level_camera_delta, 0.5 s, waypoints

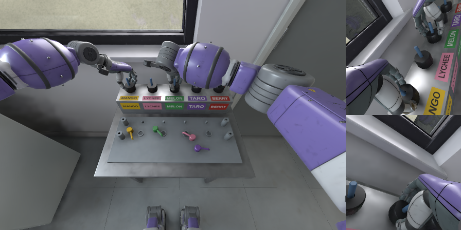R 4 401 466, 0 100 0, 30 0 96, 42, tips 10 18 124, 23 73 125, 4 77 125, -12 69 121. L -215 404 465, 0 100 0, -62 0 -78, 41, tips 24 -19 124, 20 -76 125, 3 -74 125, -13 -69 122. Base. Head 0 55. Camera 547, 0 82 57, 100 0 0

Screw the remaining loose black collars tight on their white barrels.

R503501501501536500483t510509499i497497499m499495499r500500500 L502500499500523500483t486481495i500514497m501506498r500499500 B500500500 E500500
